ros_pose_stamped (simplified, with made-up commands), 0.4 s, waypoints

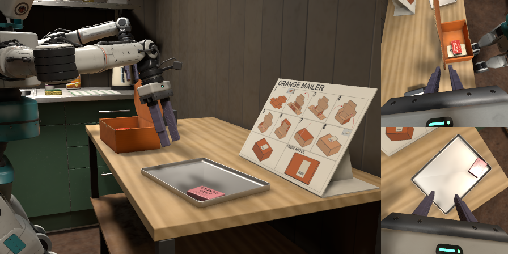R 412 -484 927, 19 -24 -95, -79 -61 0, 64. L 574 133 1065, -6 -47 -88, -99 11 1, 27. Base. Camera -113 -1413 1169, 53 83 -19, 84 -54 0
right_pose: {position: {x: 0.4119, y: -0.4836, z: 0.9271}, orientation: {x: 0.887, y: -0.435, z: 0.138, w: 0.066}}
right_gripper: {position: 0.0640}
left_pose: {position: {x: 0.5742, y: 0.1328, z: 1.0647}, orientation: {x: 0.648, y: -0.722, z: 0.158, w: 0.185}}
left_gripper: {position: 0.0267}
base: {forward: 0.0000, left: 0.0000, turn_left: 0.000}

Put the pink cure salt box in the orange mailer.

right_pose: {position: {x: 0.3987, y: -0.6285, z: 0.9074}, orientation: {x: 0.794, y: -0.587, z: 0.127, w: 0.091}}
left_pose: {position: {x: 0.5742, y: 0.1328, z: 1.0650}, orientation: {x: 0.648, y: -0.722, z: 0.158, w: 0.185}}
base: {forward: 0.0000, left: -0.0001, turn_left: 0.000}
